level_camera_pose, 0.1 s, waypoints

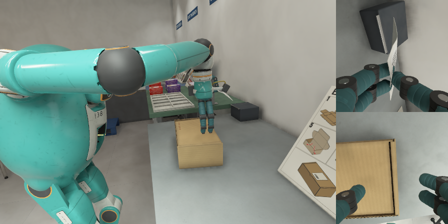R 102 235 598, 1 100 0, -1 0 -100, 65, tips 0 -42 146, 12 41 146, -12 41 147. L 251 206 1042, 75 64 -18, 62 -77 -13, 0, tips 0 7 145, 12 -5 147, -12 -7 146. Base. Camera 1197, -3 29 96, 100 9 0
R525559400501600500499500400065t500500500i500500500m500500500 L563552511575564482562423487000t500500500i500500500m500500500 B500500500

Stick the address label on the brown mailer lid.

R525559400501600500500500400066 L559552506575564483562423486000t500489495i500509496m500505497
